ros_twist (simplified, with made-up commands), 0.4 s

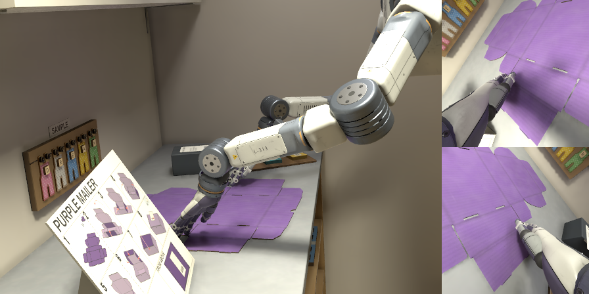R 493 -135 812, -22 -8 -97, 92 32 -23, 29, tips 55 104 74, 27 141 100, 4 155 100, -18 145 97, -40 122 85. L 547 354 812, -20 12 -97, -83 50 23, 31, tips 55 -104 75, 27 -144 96, 4 -155 100, -18 -145 97, -40 -122 85. Base. Camera 248 1558 1335, 21 -95 -23, -98 -19 -8

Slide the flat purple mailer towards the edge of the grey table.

right_twist: {linear: {x: -0.011, y: 0.010, z: -0.002}, angular: {x: 0.00, y: 0.00, z: 0.00}}
right_gripper: {position: 0.029}
right_thumb: {thumb_x: 0.000, thumb_y: 0.000, thumb_z: 0.000}
right_index: {index_x: -0.001, index_y: 0.001, index_z: -0.006}
right_middle: {middle_x: 0.000, middle_y: -0.003, middle_z: 0.002}
right_ring: {ring_x: 0.000, ring_y: 0.000, ring_z: 0.000}
right_little: {little_x: 0.000, little_y: 0.000, little_z: 0.000}
left_twist: {linear: {x: -0.014, y: -0.004, z: -0.002}, angular: {x: 0.00, y: 0.00, z: 0.00}}
left_gripper: {position: 0.029}
left_thumb: {thumb_x: 0.000, thumb_y: 0.000, thumb_z: 0.000}
left_index: {index_x: 0.000, index_y: 0.000, index_z: 0.000}
left_middle: {middle_x: -0.001, middle_y: 0.004, middle_z: 0.004}
left_ring: {ring_x: 0.000, ring_y: 0.000, ring_z: 0.000}
left_little: {little_x: 0.000, little_y: 0.000, little_z: 0.000}
cmd_vel: {linear: {x: 0.000, y: 0.000}, angular: {z: 0.000}}
